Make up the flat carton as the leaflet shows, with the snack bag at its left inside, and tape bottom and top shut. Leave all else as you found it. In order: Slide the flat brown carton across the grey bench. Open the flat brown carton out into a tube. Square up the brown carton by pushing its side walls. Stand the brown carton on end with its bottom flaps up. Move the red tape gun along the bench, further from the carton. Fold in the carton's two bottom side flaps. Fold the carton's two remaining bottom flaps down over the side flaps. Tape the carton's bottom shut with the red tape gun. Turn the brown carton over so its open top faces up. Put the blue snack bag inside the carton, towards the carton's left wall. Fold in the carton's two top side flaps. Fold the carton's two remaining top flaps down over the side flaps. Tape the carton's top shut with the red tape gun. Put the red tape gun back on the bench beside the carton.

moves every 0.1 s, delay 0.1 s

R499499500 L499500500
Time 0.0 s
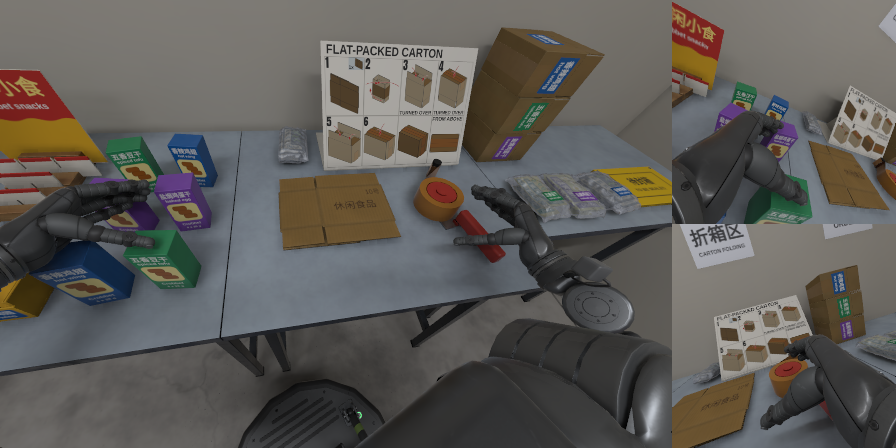C551 R574587330428543555539459583096t515488623i521606624m504606625r487607622l472604602e604593208 L431578313580541543545505411096t515512623i521394624m504394625r487393622l472396602e411619217 E470543

R499497500 L499496500e498496498
R500490500e497501501 L500489500e494487495
R500481499501500500500e496498502 L500480499501500500500e492475491
R500474499e499493503 L500474499e492468490
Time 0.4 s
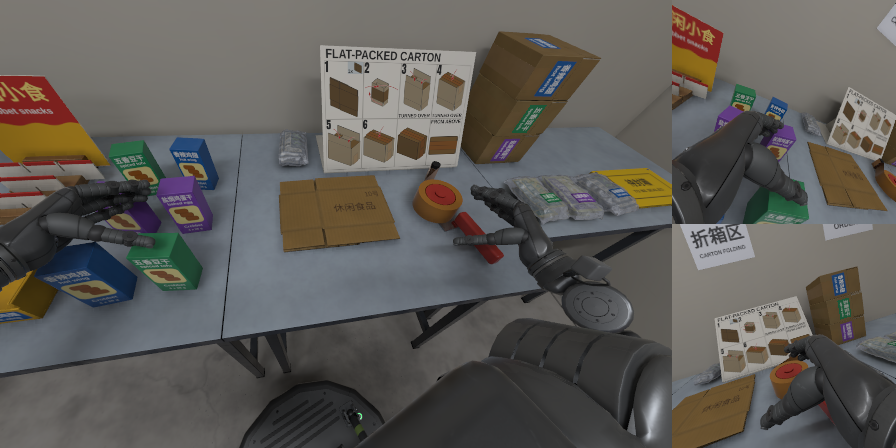C550 R573587332428543555539459582096t515488623i521606624m504606625r487607622l472604602e602597210 L430578314580541543545506411096t515512623i521394624m504394625r487393622l472396602e408617217 E470543

R499470499e504486504 L500470499e492465493
R499473500e505485504 L499474500e494468494
R499477501e503485503 L499478501e497471494
R499479501e502485503 L499480501e499472494
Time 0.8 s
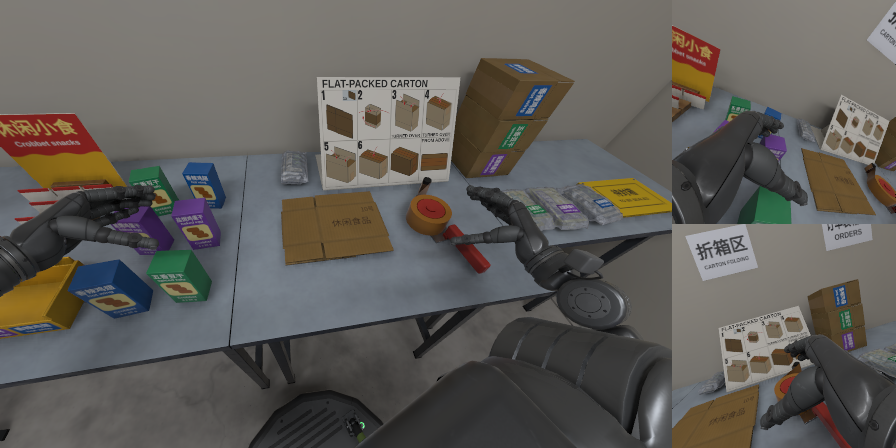C548 R569587337428542555538458582096t515488623i521606624m504606625r487607622l472604602e601602217 L427578319580541544545506411096t515512623i521394624m504394625r487393622l472396602e402615220 E470543

R499479501e502485502 L498479501e500473494
R499479501e502484502 L499479501e499472494
R499479501e502483502 L499480501e499472494
R499479501e502483502 L499481501e498473494
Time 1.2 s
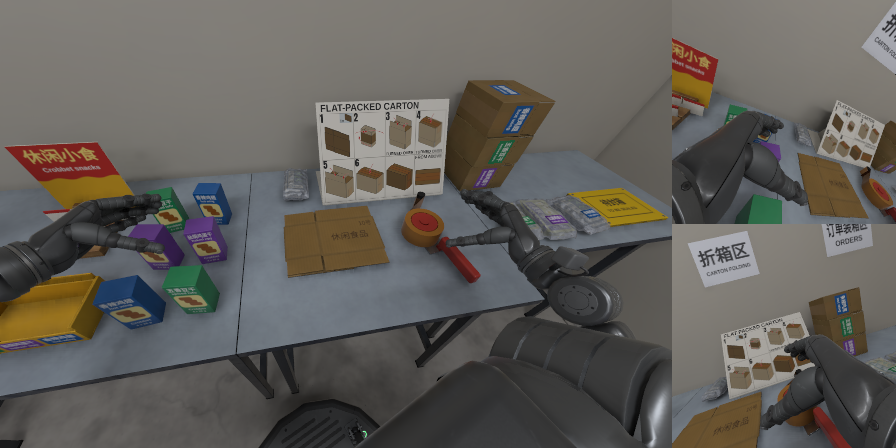C546 R567589342428542555538458583096t515488623i521606624m504606625r487607622l472604602e599606222 L424579324580541544546506411096t515512623i521394624m504394625r487393622l472396602e399614221 E470543

R499482501499500500500e501484502 L498484501499500500500e499474493
R499489501e499487500 L498491501e499479492
L498497501e499489494
R499500501 L499502501
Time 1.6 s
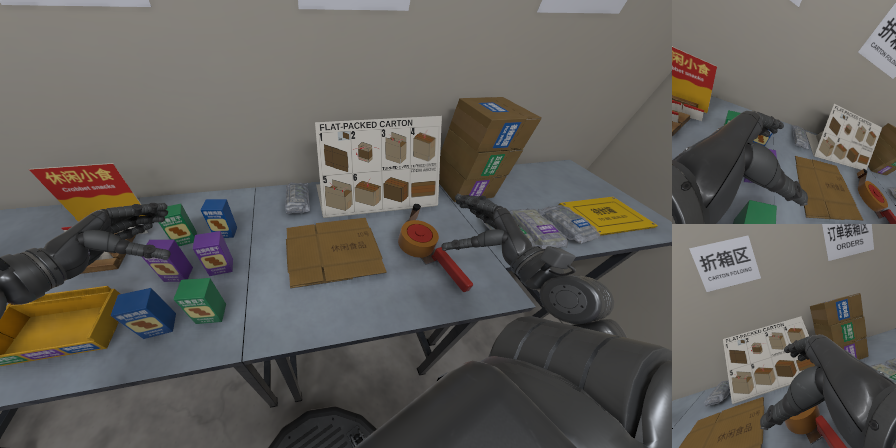C545 R565592345428543554538459583096t515488623i521606624m504606625r487607622l472604602e597608225 L422583326580541544546506411096t515512623i521394624m504394625r487393622l472396602e397614221 E470543

hold
hold
hold
E501500
E516502
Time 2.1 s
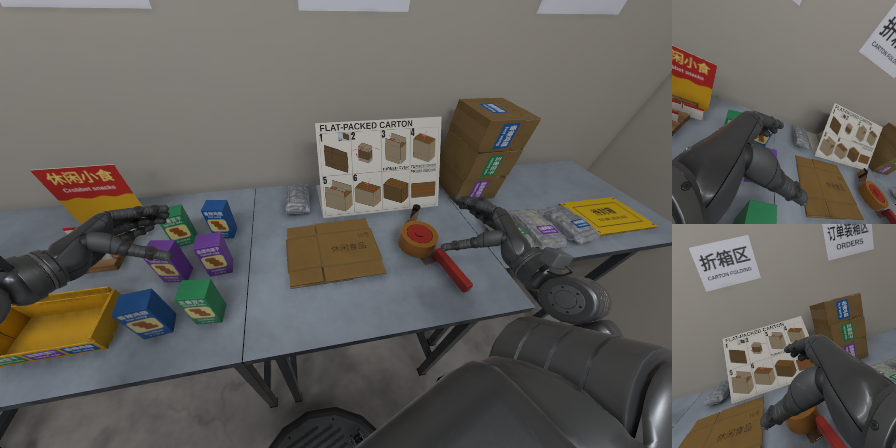C545 R565592344428543554538459583096t515488623i521606624m504606625r487607622l472604602e597608225 L422583326580541544546506411096t515512623i521394624m504394625r487393622l472396602e397614221 E470543

E544506
E572510
E587512
E579511
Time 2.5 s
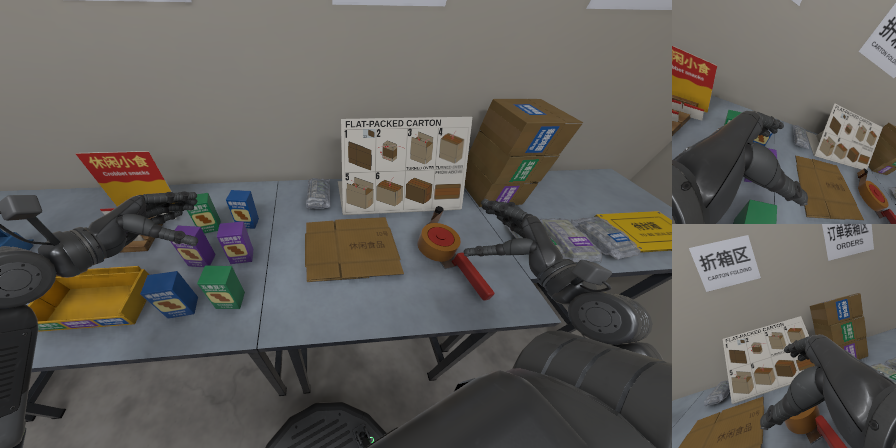C546 R585591331439543567553459574096t515488623i521606624m504606625r487607622l472604602e595608208 L441582339587541528528506404096t515512623i521394624m504394625r487393622l472396602e398613241 E481544

E552507
hold
hold
hold
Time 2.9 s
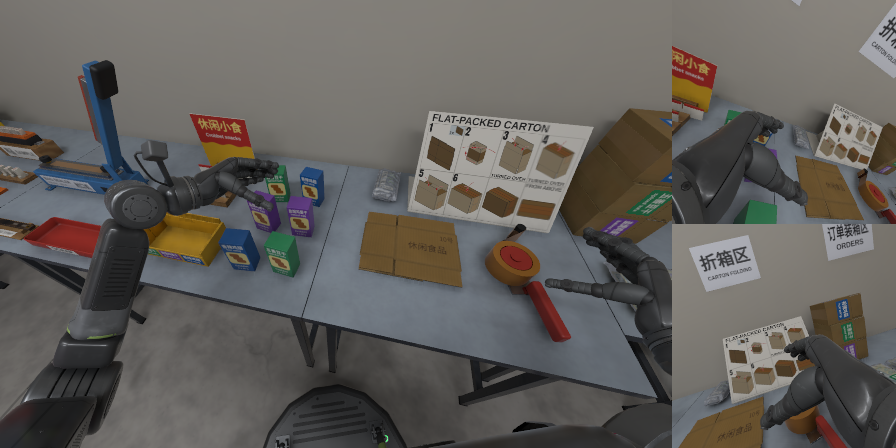C548 R606590310456543579568459561096t515488623i521606624m504606625r487607622l472604602e587607188 L467582350591541508506506400096t515512623i521394624m504394625r487393622l472396602e403613264 E494546

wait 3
Lt501500500i500499500
Lt520488503i501493497m500496500r500499500
Lt550458495i502483492m500486497r499491497l499498499
Lt558429477i504469479m500466488r498484494l495492495
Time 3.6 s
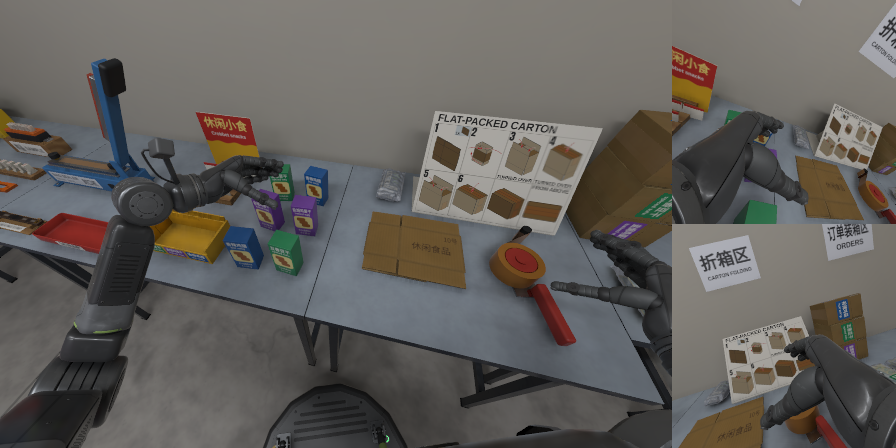C548 R606590309456543579569459560096t515488623i521606624m504606625r487607622l472604602e587607187 L468582350591541508506506400096t527506625i522392623m504391625r487392621l472396602e403613264 E494546

Lt533412458i505470478m500466485r496471483l491486489
Lt494423456m500472482l490486486
Lt478452471m501485487r498485489l493491490
Lt481479488i500497496m501492492r499491491
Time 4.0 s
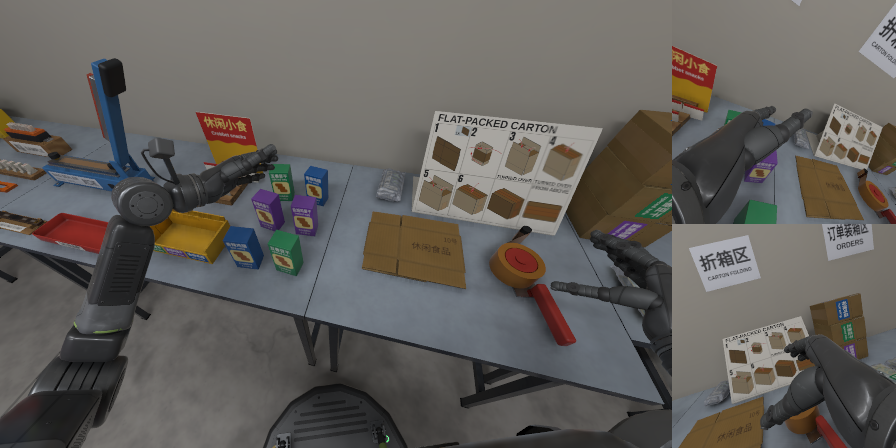C548 R606590309456543579569459560096t515488623i521606624m504606625r487607622l472604602e587607187 L468582350591541508506506400038t570409582i527360601m504352608r484363606l463382591e403613264 E494546

Lt491494497i500497496r499493493l498497496
Lt496498500 B500499498
Li500497496 B498496489
Lr500500499l500497496 B495489474
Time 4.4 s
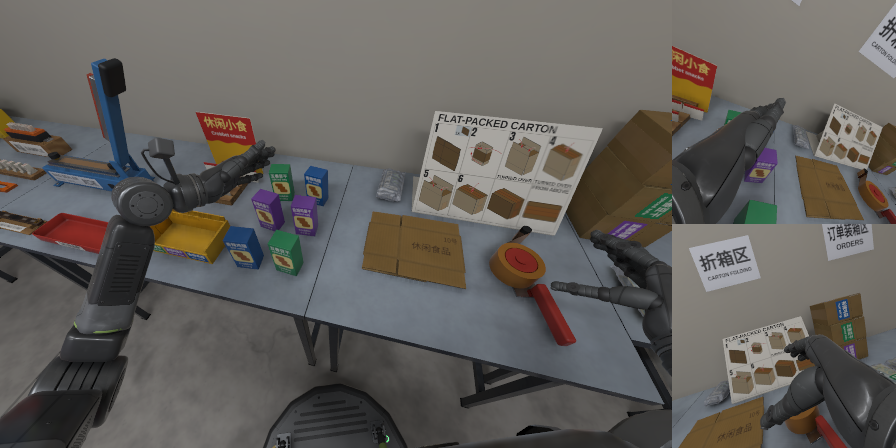C548 R606590309456543579569459560096t515488623i521606624m504606625r487607622l472604602e588607186 L468582350591541508506506400028t556397575i526359601m505347602r483355597l461381590e404613265 E494546

Lr500499499 B491482456
R503500499500500500500 Lt501500499r499500500 B488476442
Lr500501500 B487473434
Lt499500500r500501500 B487473433
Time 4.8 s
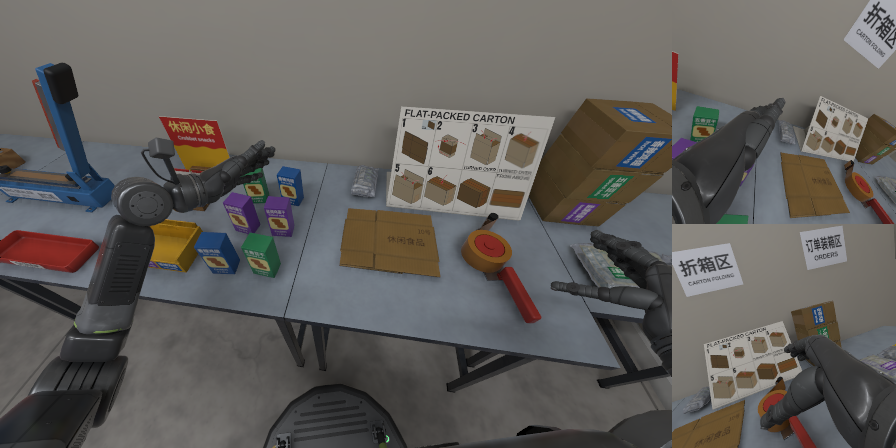C548 R606590309456543579568459560096t515488623i521606624m504606625r487607622l472604602e588607184 L468582350591541507506506400028t556396574i526360601m505347602r482354597l461381590e406613266 E494546

R499499501 Lt499500500r501500500 B487474436
Lr500499500 B489478445
B491483458
B495491476
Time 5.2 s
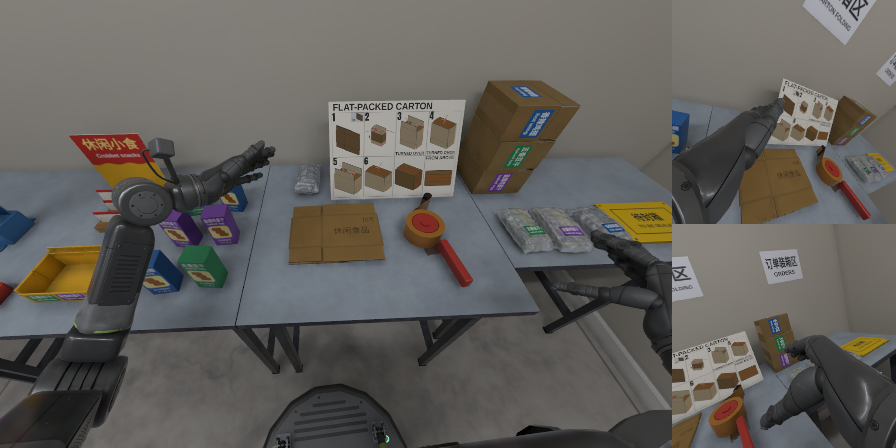C548 R606590309456543579568459560096t515488623i521606624m504606625r487607622l472604602e587607186 L468582350591541508506506400028t555396574i526360601m505347602r483354597l461380589e403613265 E494546

Lr500499499
Lr500499498
hold
hold
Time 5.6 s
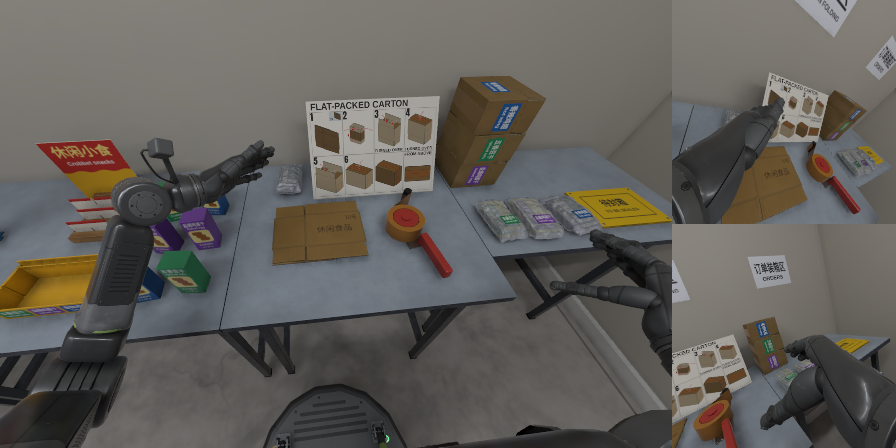C548 R606590309456543579568459560096t515488623i521606624m504606625r487607622l472604602e587607187 L468582350591541508506506400028t555396574i526360601m505347602r483355598l461380589e403613264 E494546

Lr500499498
hold
hold
Lr500498497
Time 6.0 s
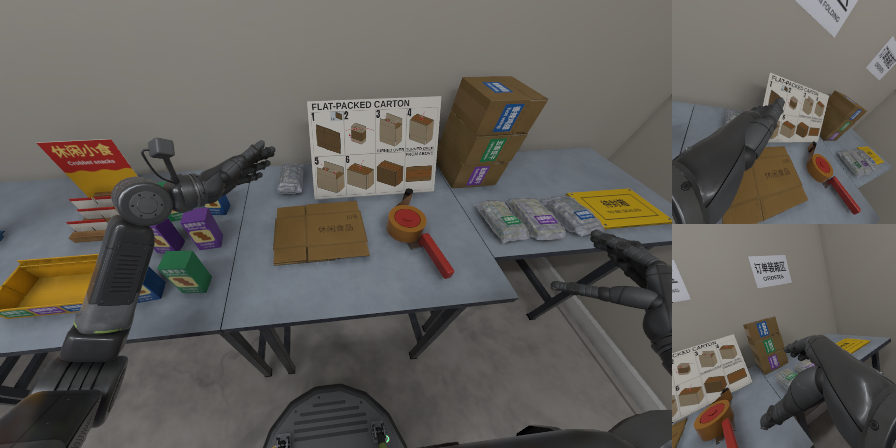C548 R606590309456543579568459560096t515488623i521606624m504606625r487607622l472604602e587607187 L468582350591541508506506400028t555396574i526360601m505347602r483357600l461380589e403613264 E494546

hold
hold
R478505516497493508500 L506518496499500513500
R456510532494486516500 L512537491499500525500
R443513541492483520500 L517549486500500532500
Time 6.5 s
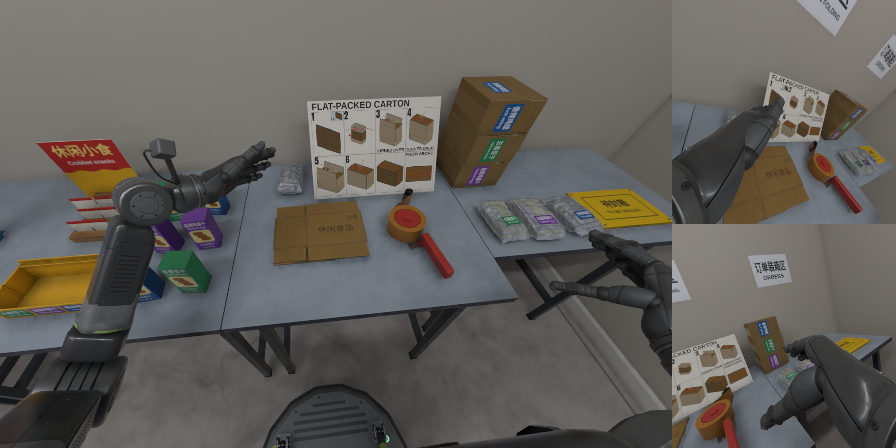C548 R600591313448541575567465565096t515488623i521606624m504606625r487607622l472604602e591609193 L470587349586551507505506400028t555396574i526360601m505347602r483358601l461380589e402612265 E494546

R443514541491483520500 L521551483502501532500
R442514540491481517500 L525553478504502532500
R441512539491480512500 L529553473506503530500i501497496
R439511537491478506500 L533552469508504528500
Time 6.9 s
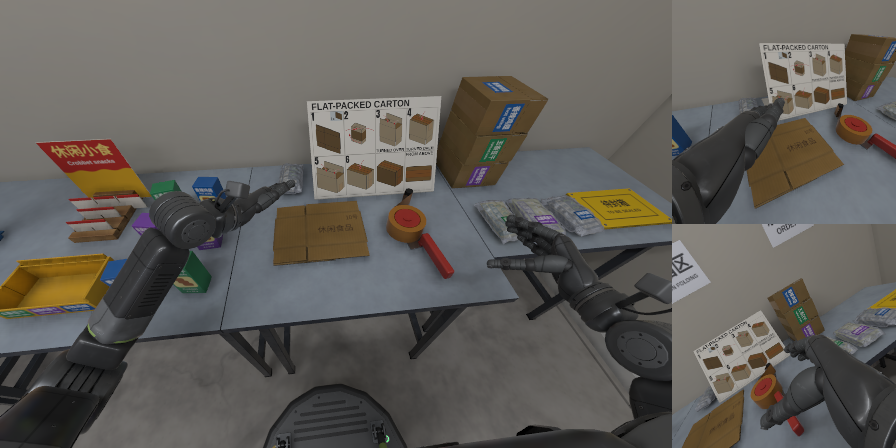C548 R576597327423533554554490583096t515488623i521606624m504606625r487607622l472604602e600615212 L477609341556582509500510401028t555396574i526360601m505347602r483358601l461380589e404614263 E494546

R438510536491477501500 L536549466509505525500
R437510535491475498500e521498573 L538549464510506522500
R437510535492476496500 L538547463511506519500
R437511534493477491500 L539546462512506516500
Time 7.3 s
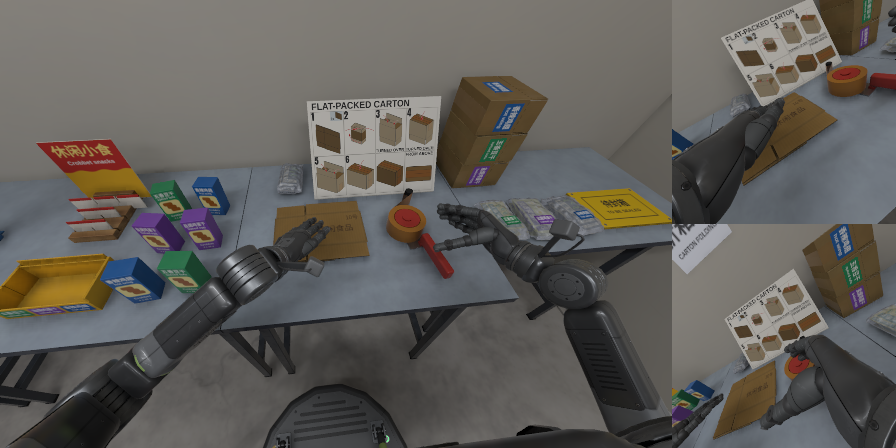C548 R551601340409536522524502597096t515488623i521606624m504606625r487607622l472604602e608615240 L491630327527595517488521403028t555396574i527359601m505347602r483358601l461380589e413622257 E494546

R436513533495479484500 L539543462513505514500
R436514531497480478500e479492582 L531534469511504511500l499498497
R436515530498481475500 L521523478508503508500
R438516530500484473500 L509511490
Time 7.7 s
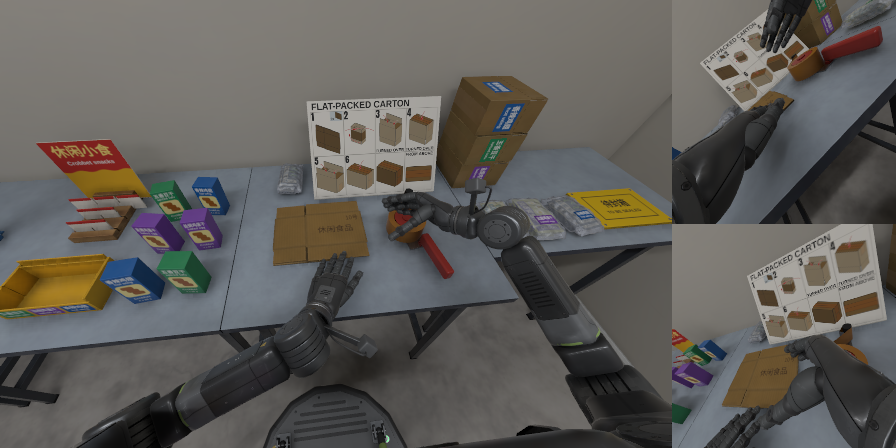C548 R526608352418556493496507600096t515488623i521606624m504606625r487607622l472604602e600612273 L505645314511594531477533408028t555396574i527359601m505347602r483358601l461380589e422629248 E494546

R441516529502487471500 L503504497
R448516527504492470500 L500500500500500500500
R455516526507497469500
R459516525510500468500
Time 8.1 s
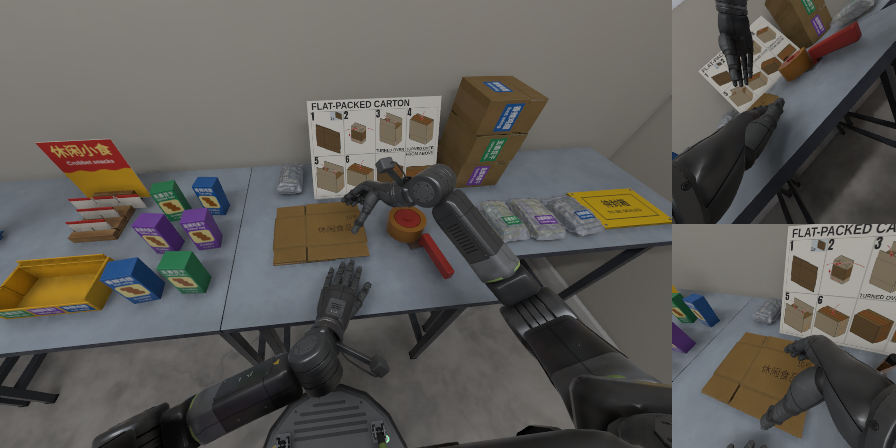C549 R505616362448584483484509598096t515488623i521606624m504606625r487607622l472604602e582605296 L507647312509594533475534409028t555396574i527359601m505347602r483358601l461380589e424629247 E494546

R460516524511501468500
R460516524511502469500
R463516522510502471500
R475510514508501481500
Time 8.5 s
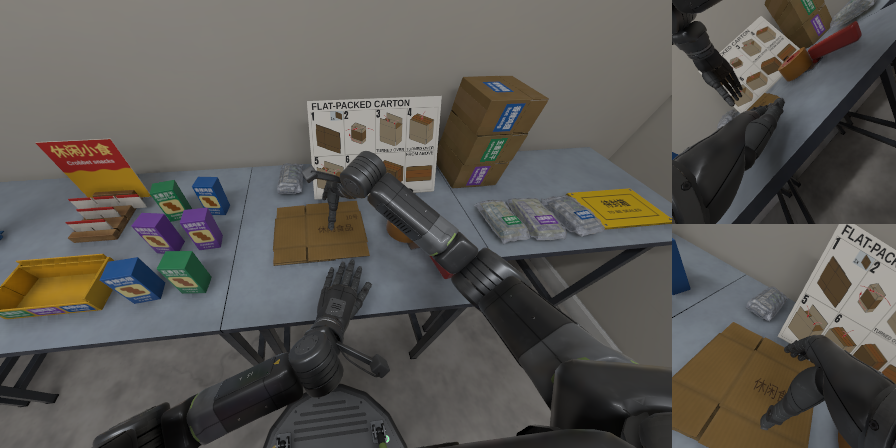C548 R492624373488599497488502599096t515488623i521606624m504606625r487607622l472604602e560597307 L507647312509594533475534409028t555396574i527359601m505347602r483358601l461380589e424629247 E494546

R489503505504500492500
hold
hold
hold
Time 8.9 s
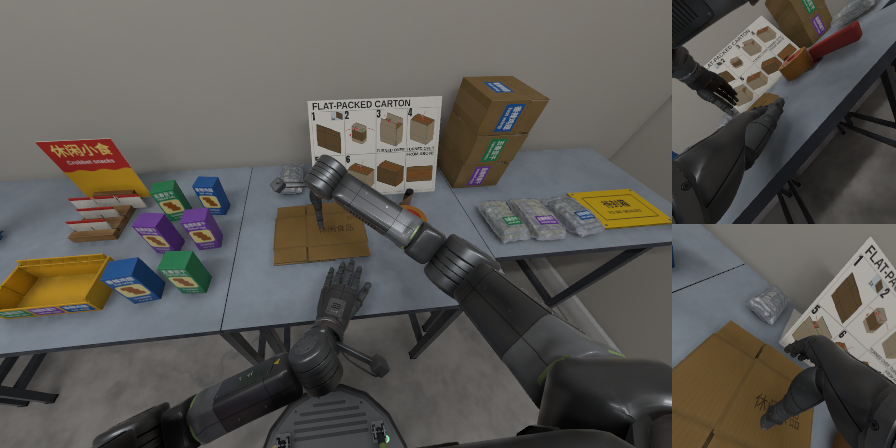C548 R488626376500600502488498599096t515488623i521606624m504606625r487607622l472604602e556595308 L507647312509594533475534409028t555396574i527359601m505347602r483358601l461380589e424629247 E494546

R500499499
hold
R500498498 L499498499
hold
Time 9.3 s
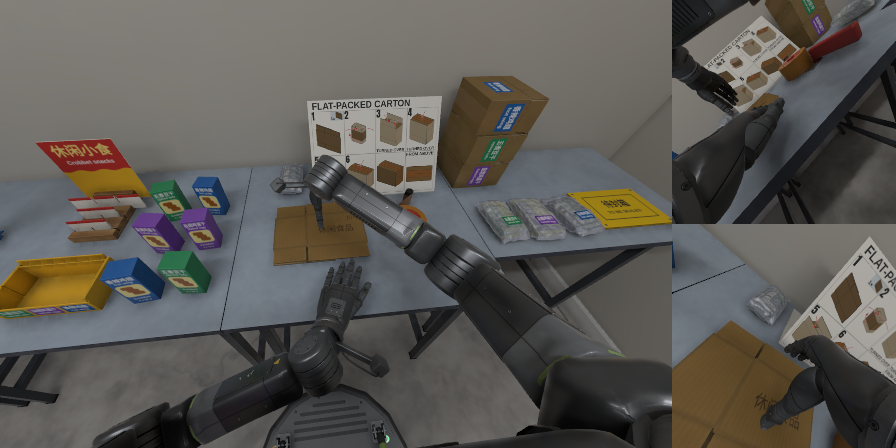C549 R488626376500600502488498599096t515488623i521606624m504606625r487607622l472604602e556596308 L507647312509594533475534409028t555396574i527359600m505347602r483358601l461380589e424629247 E494546

hold
hold
R499511498
R499523496500499500500
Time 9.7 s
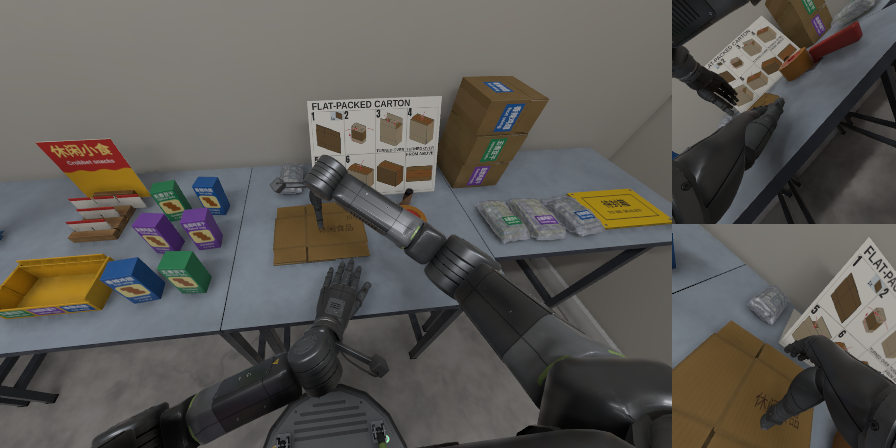C548 R488627375500600502488498599096t515488623i521606624m504606625r487607622l472604602e556596308 L507647312509594533475534409028t555396574i527359600m505347602r483358601l460380589e424629247 E494546

R499528496
R500521498
R500511499
R500504499
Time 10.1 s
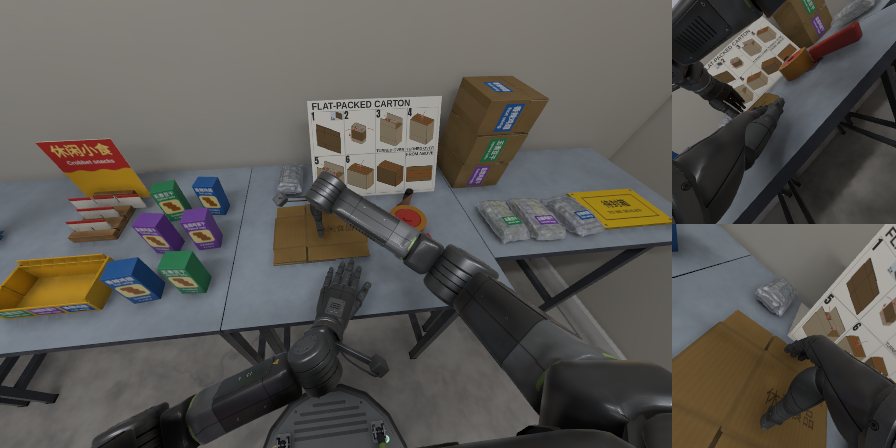C549 R487636374500600502487498599096t515488623i521606624m504606625r487607622l472604602e556600305 L507647312509594533475534409028t555396574i527359600m505347602r483358601l460380588e424629247 E494546

hold
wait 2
R500501500
R500502500
R500503499 Ll500498497
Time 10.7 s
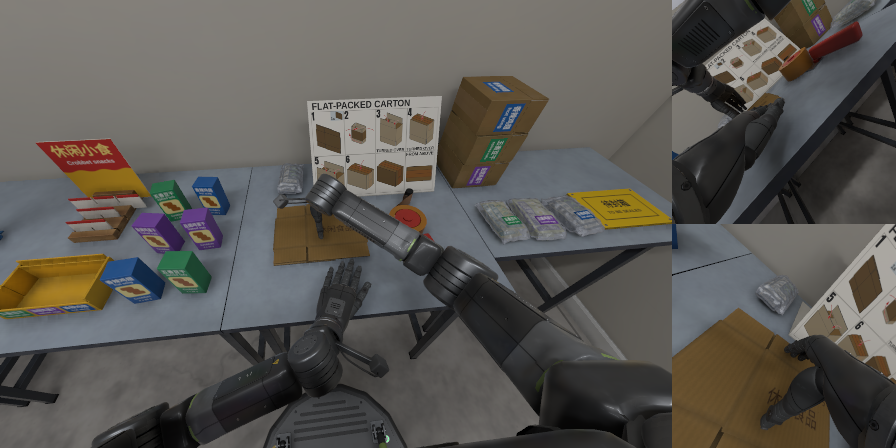C548 R487637375500600502487498599096t515488623i521606624m504606625r487607622l472604602e556600305 L507647312509594533475534409028t555396574i527359600m505347602r483358601l460379588e424629247 E494546

R500502499
R500502499
hold
R500501499
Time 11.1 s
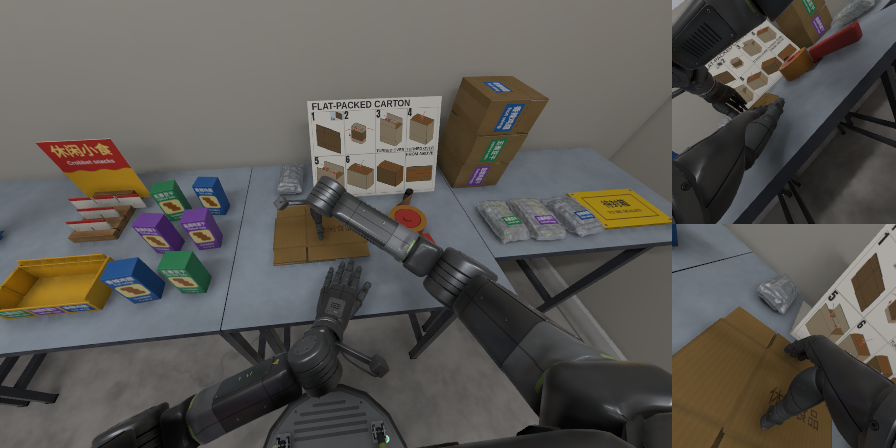C548 R487638375500600502487498599096t515488623i521606624m504606625r487607622l472604602e556601305 L507647312509594533475534409028t555396574i527359600m505347602r483358601l461380589e424629247 E494546

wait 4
R501502500
hold
hold
hold
R500503499
hold
hold
B497499500
B487496500
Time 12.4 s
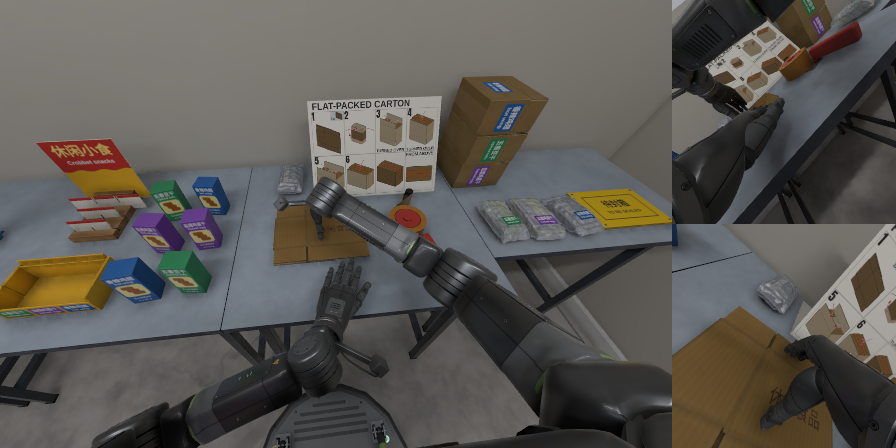C549 R487638375500600502487498599096t515488623i521606624m504607625r487607622l472604602e556601305 L507647312509594533475534409029t555396574i527359600m505347602r483357601l461379588e424629247 E494546

B472491500
R503502495m500498501 B458486499
Rm500496502 B448483499
B443481499
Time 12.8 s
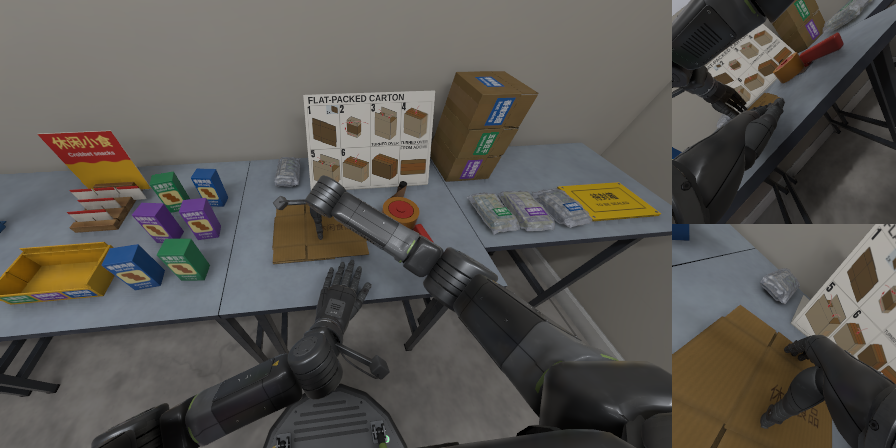C549 R488638374500600502487498599096t515489623i521606624m504609625r487607622l472604602e557601304 L507647311509594533475534409029t555396574i527359600m505347602r483357601l461379588e424629246 E494546

Rt500498499m500496501 B443481499
B448482499
B456485499
Rt500499500m500496500 B468489500
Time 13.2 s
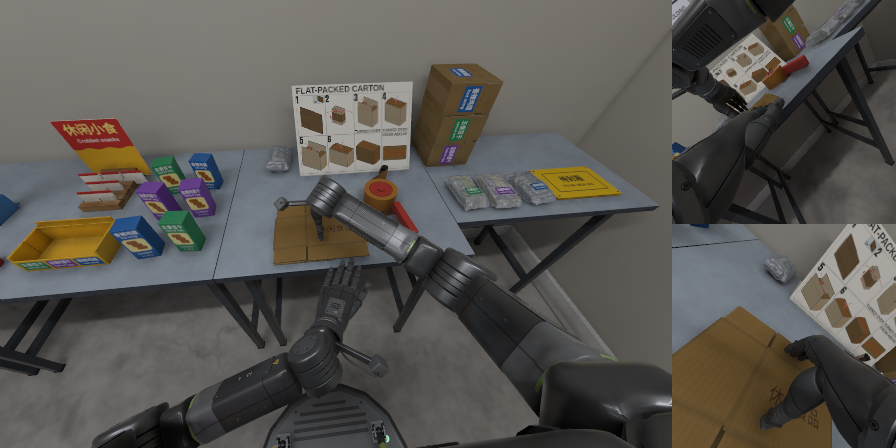C548 R487638375499600502487497599096t515487623i521606624m504607626r487607622l472604602e556601306 L506647313509594533475534409029t555396574i527359600m505347602r483357601l461379588e423629248 E494546

B483494500
hold
Rt500501500
Rm500500501
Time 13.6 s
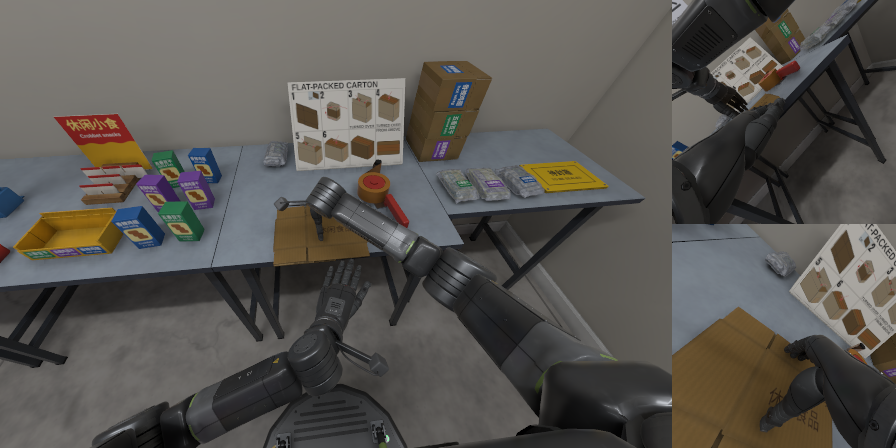C548 R487638375499600503487497599096t515486622i521606624m504603625r487607622l472604602e556601306 L506647313509594533475534409029t555396574i527359600m505347602r483357601l461379588e424629248 E494546

Rt500502501m500502501
Rt500502501m500503501
Rt500502501m500504500
Rm500504500
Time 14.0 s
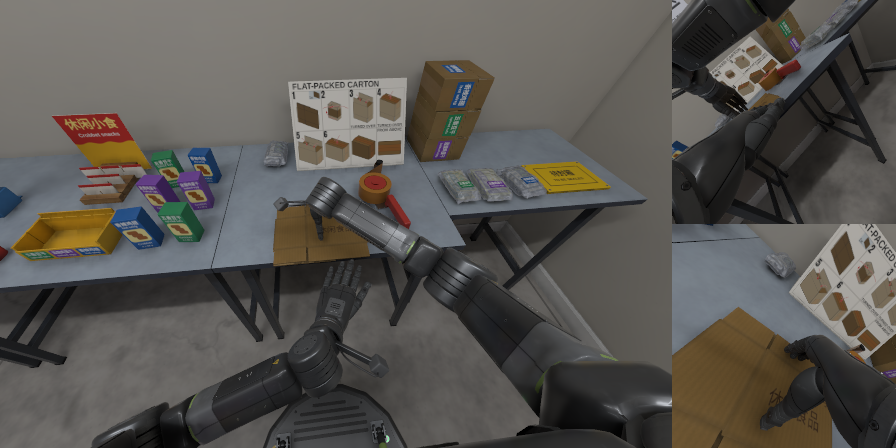C548 R487638375499600503487497599096t515488623i521606624m504604626r487607622l472604602e556601305 L507647312509594533475534409029t555396574i527359600m505347602r483357600l461379588e424629247 E494546

Rt500501500 Ll499498497
Rm500504500
hold
R500499503 L500500500i500497497
R499493517496500499500 L501504499501500499500
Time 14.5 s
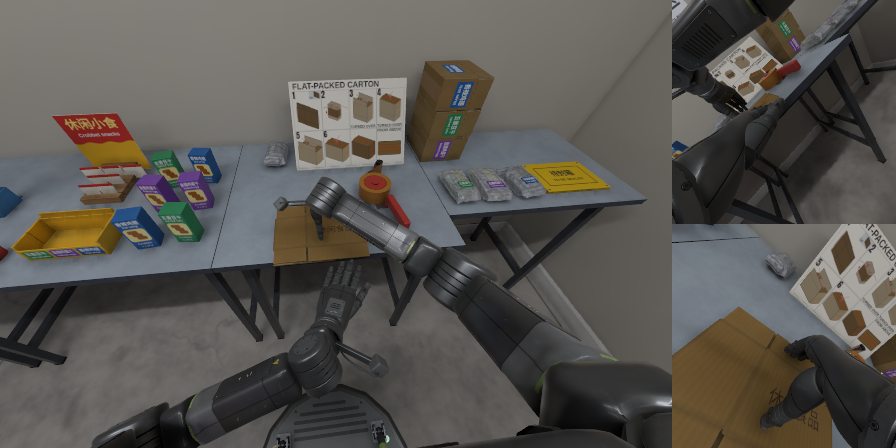C548 R487638375500600503487497599096t515488623i521606624m504606626r487607622l472604602e556601305 L507647312509594533475534409029t555396574i527359600m505347602r483357600l460379588e424629247 E494546

R497488531492501499500 L503509498502501498500
R496492534491501499500t500499500m500500499 L503512496503502498500i500499498
R497501526491501499500m500499500 L503513496504502497500
R499506509494500499500m500498500 L503512496504501497500i500501500
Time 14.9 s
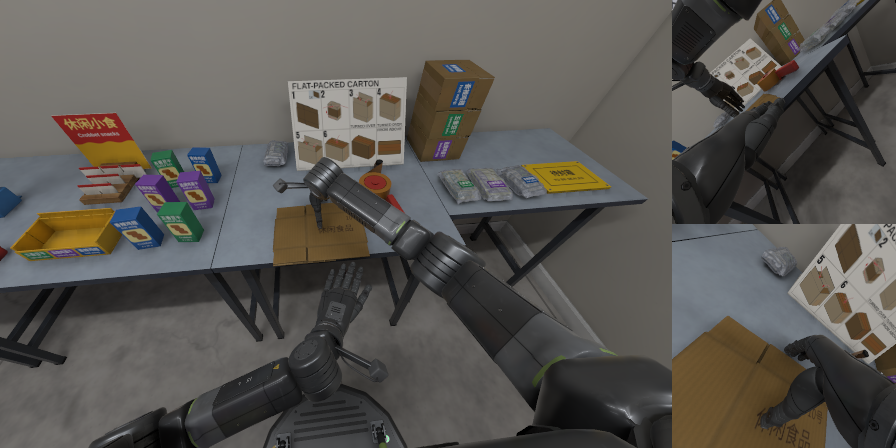C549 R486636385501600492488508599096t515488623i521606624m504608625r487607622l472604602e545591310 L508651311511593536475537411030t555396574i527356596m505347602r483357600l460379588e423630243 E494546

R501505495497500500500 L504511497503501498500
R503504486 L503508498502501498500
R503501486 L502506500
R502500490 L501504503501500499500
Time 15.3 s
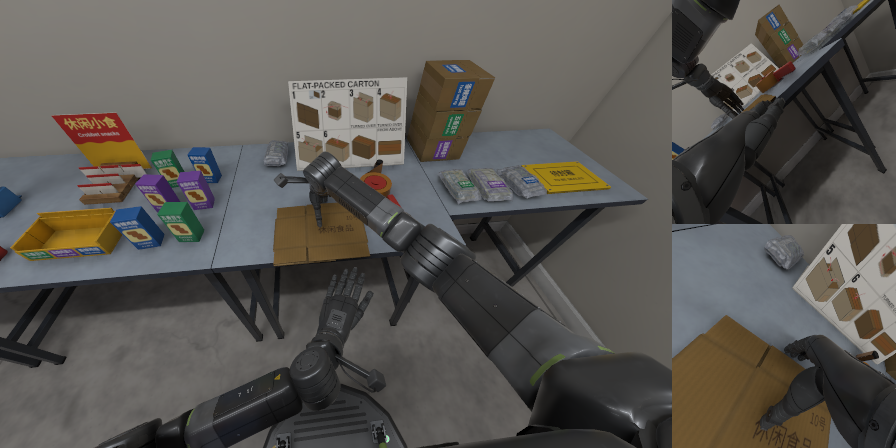C548 R487638384501599488488512599096t515487623i521606624m504606625r487607622l472604602e546592310 L509655311515591539475542413029t555396574i527357597m505347602r483357600l460379588e422630241 E494546

L500501504
R501502498503500500500 L500500505
R501504498506500500500 L499500506
R501506498508500501500 L500501506
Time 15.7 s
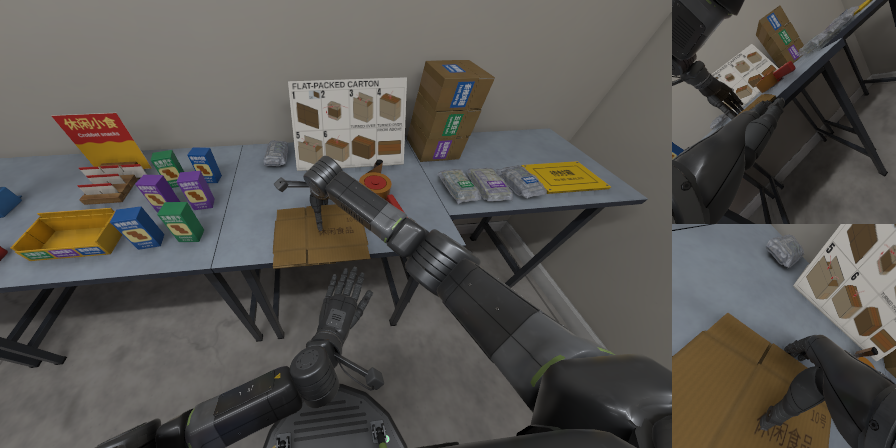C548 R487639382501600491488509599096t515488623i521606624m504606625r487607622l472604602e548595309 L509656313516591539475542413029t555396574i527357597m505347602r483357600l460379588e422630242 E494546

R501507498507500501500 L499500505
R500505498505500501500m500501500 L500500503
hold
Rt501502501
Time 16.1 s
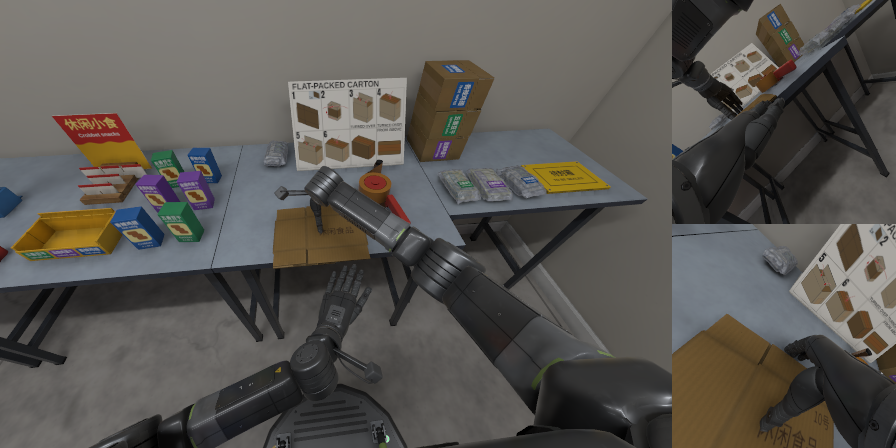C548 R486639382500600499488501599096t514486622i521606624m504606625r487607622l472604602e550597308 L509656315516591539475542413029t555396574i527357597m505347602r483357600l460379588e422630243 E494546

hold
Rt501503501
Rt502503501 L499499502
L498499506
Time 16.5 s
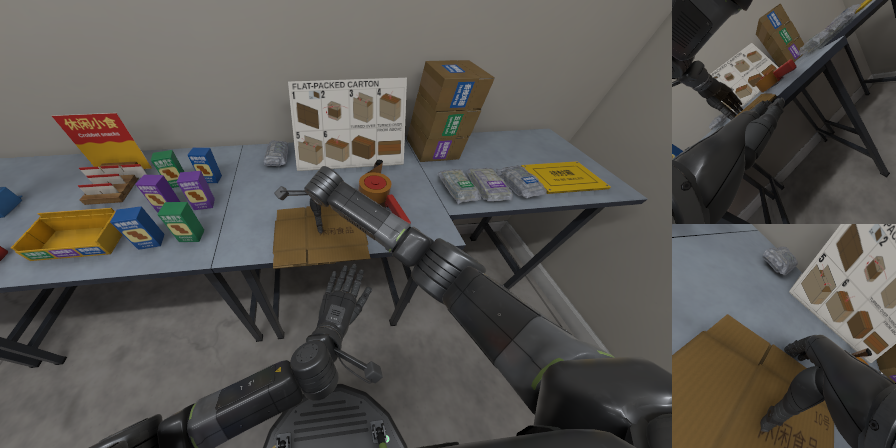C548 R486639382500600498488502599096t514487622i521606624m504606625r487607622l472604602e550597308 L509656315516591539475542413029t555396574i527357597m505347602r483357600l460379588e422630243 E494546

Rt502503501 L498499509e497497509
L499500508500501500500
R501506499t502503501 L500500505
hold
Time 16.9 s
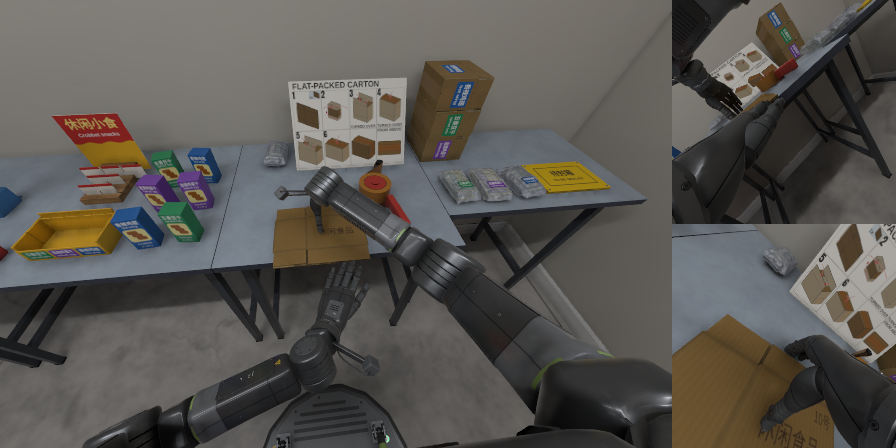C548 R486639382500600498488502599096t514487622i521606624m504606625r487607622l472604602e550597307 L508657318516591539474542413029t555396574i527357597m505347602r483357600l460379587e421629246 E494546

Rt503504502
L500499501m499499499
hold
Rt503504501 Lr499498497
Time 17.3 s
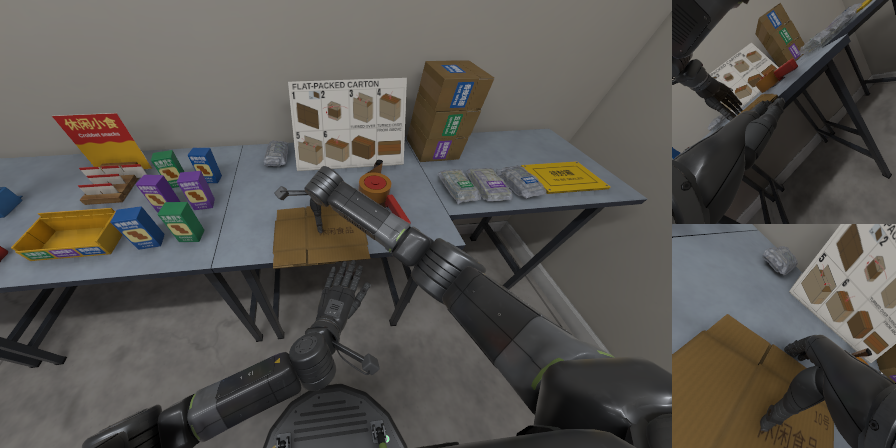C548 R487639382500600498488502599096t515487623i521606624m504606625r487607622l472604602e550597308 L508656318516590540474542413029t555396574i527357597m505347603r483357600l460379587e421629246 E494546

R501506499t503505501
Rt503504501
Rt503503501 L500501499m499498498
Rt502501500 L500504498r500497497
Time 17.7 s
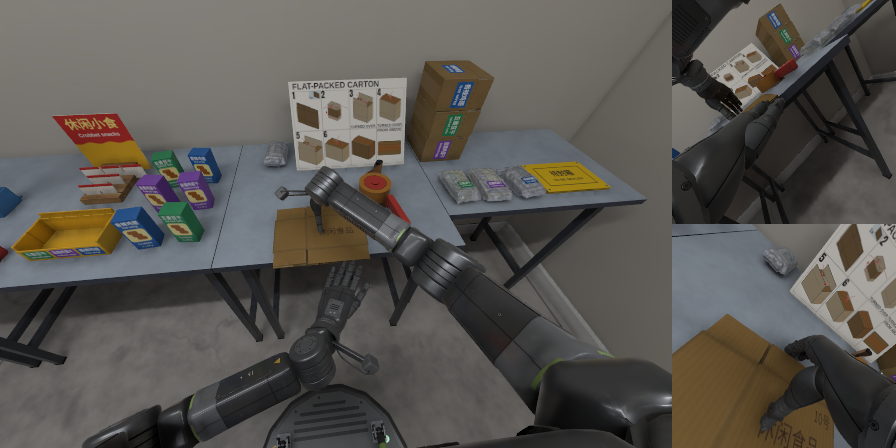C548 R487639382500600498488502599096t515488622i521606624m504606625r487607622l472604602e550597308 L508657318516590540474543413029t555396574i527357597m505347603r482358601l460378587e421629246 E494546

Rt502499500 L500506499m499498498
Rt502498499 L500506501m500501500r500497496l500497497
Rt502497499 L500503502m500501501r500498497
L500501503r500500499
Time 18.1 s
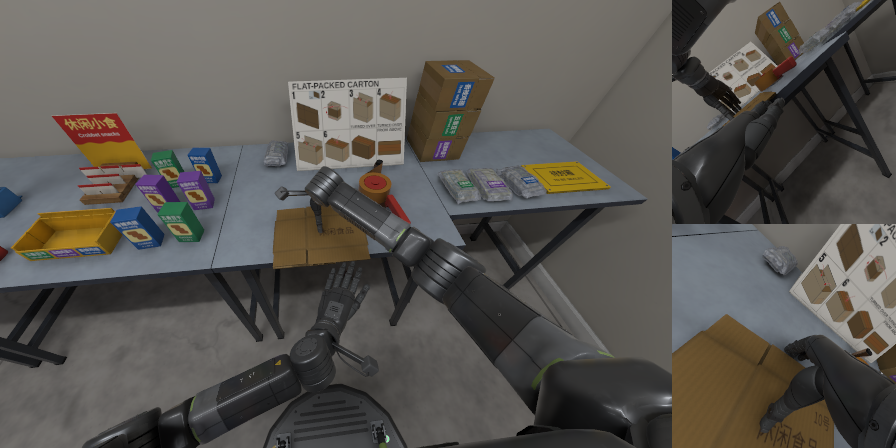C548 R487640382500600498488502599096t515485621i521606624m504607625r487607622l472604602e550597307 L508659318516590540474542413030t555396574i527357597m504346602r482354597l460376585e421629245 E494546

Rt501498500 L500497502
L500494502r500501501l500501501
L500492502l500501501
Rt501500499 L500490502m500499498r499500501
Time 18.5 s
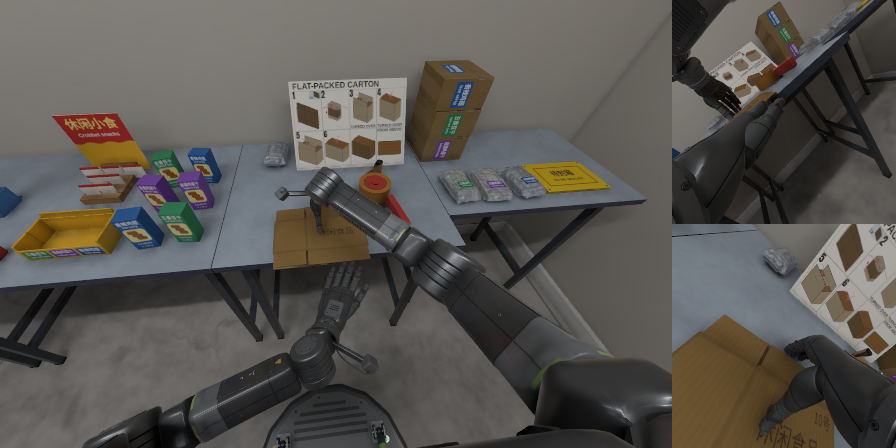C548 R487639382500600499488501599096t515484621i521606624m504607625r487607622l472604602e550597307 L508658318516591539474542413029t555396574i527357597m505348604r483356598l460377585e421629246 E494546

L500489502m500499498
L500489502m500497497r499498498
L500492502r498498497
Lm499496495
